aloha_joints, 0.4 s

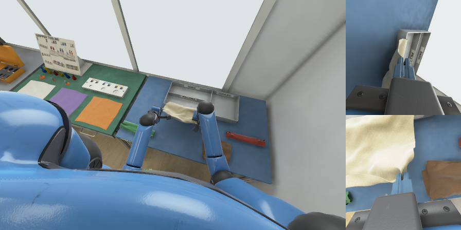R joints -26 13 98 -5 -100 25, 511 -26 168, 21 0 -98, 0 -100 0, 3. L joints 4 -13 114 3 -53 86, 521 235 166, 75 1 -66, 66 1 75, 3. Torso joints 808. Base. Camera 95 20 897, 49 15 -86, 29 -96 0
[0.066, -0.225, 1.989, 0.054, -0.921, 1.501, 0.03, -0.457, 0.229, 1.709, -0.092, -1.749, 0.430, 0.03, 0.808, 0.000, 0.000, 0.000]

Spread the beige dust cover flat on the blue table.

[0.072, -0.325, 1.953, 0.066, -0.774, 1.481, 0.01, -0.479, 0.167, 1.689, -0.058, -1.746, 0.463, 0.01, 0.808, 0.000, 0.000, 0.000]
